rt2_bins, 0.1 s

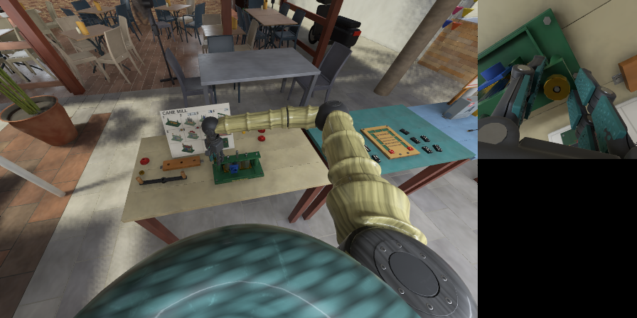R 709 -72 136, 1 0 -100, 78 63 1, 39. Base. Head -17 51. Camera 122 -22 843, 60 -18 -78, -29 -96 0

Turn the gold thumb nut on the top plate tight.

0 128 128 128 128 128 167 166 128 128 128 128 128
